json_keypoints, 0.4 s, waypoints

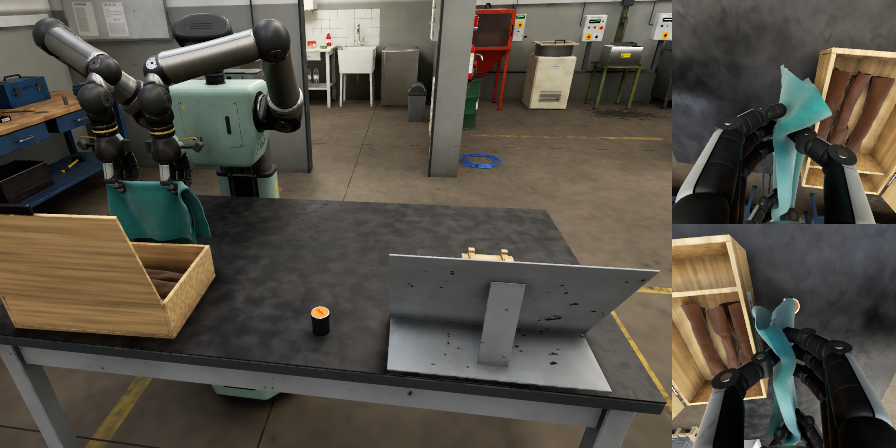R 468 -120 234, -5 1 -100, -100 -4 5, 7, tips 0 -11 143, 23 7 145, 0 14 147, -23 8 145. L 459 31 232, -6 0 -100, 100 4 -6, 8, tips 0 11 143, 23 -7 145, 0 -14 147, -23 -9 145. Base. Camera 1438 640 666, -87 -16 -46, -16 99 -3
{"right": {"points": [474.0, -121.4, 354.3, 481.7, -119.8, 233.8, 454.7, -120.8, 235.1], "thumb": [0.0, -10.8, 142.9], "index": [23.0, 6.9, 145.1], "middle": [0.0, 14.0, 146.7], "ring": [-23.0, 7.6, 145.2]}, "left": {"points": [466.4, 30.6, 351.8, 472.6, 31.1, 231.2, 445.0, 30.1, 233.0], "thumb": [0.0, 10.9, 142.7], "index": [23.0, -6.7, 144.6], "middle": [0.0, -14.5, 146.8], "ring": [-23.0, -8.7, 144.8]}, "base": [0.0, 0.0, 0.000]}

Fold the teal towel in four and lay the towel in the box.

{"right": {"points": [478.7, -121.8, 353.6, 482.9, -120.4, 233.2, 462.9, -121.1, 234.2], "thumb": [0.0, 1.2, 137.2], "index": [23.0, 3.4, 142.9], "middle": [0.0, 2.9, 142.6], "ring": [-23.0, 3.6, 143.4]}, "left": {"points": [470.8, 31.5, 351.2, 473.2, 31.9, 230.8, 453.2, 31.2, 232.1], "thumb": [0.0, -0.6, 137.2], "index": [23.0, -4.4, 143.1], "middle": [0.0, -4.3, 143.0], "ring": [-23.0, -4.1, 142.9]}, "base": [0.0, 0.1, 0.000]}
